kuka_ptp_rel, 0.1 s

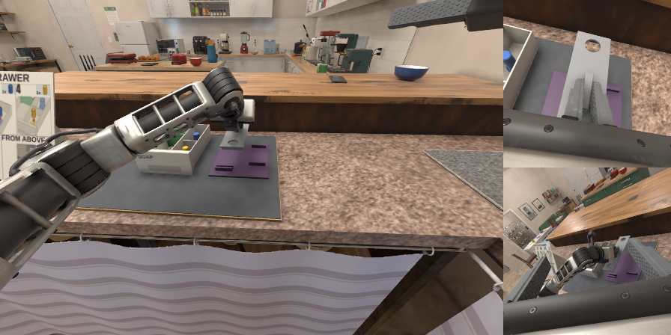R joints 79 35 -26 123 -110 71 50, 428 -59 383, 64 76 -12, 68 -64 -36, 110. L joints 78 31 -63 87 -144 81 55, 655 183 122, 76 11 -64, 14 -99 0, 11. Torso joints 368. Camera 126 19 345, 80 18 -57, 22 -98 0

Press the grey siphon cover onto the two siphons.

L: PTP_REL {A1 -0.59, A2 3.14, A3 0.99, A4 0.64, A5 1.44, A6 -1.39, A7 -2.05}
L: GRIP(0.0)
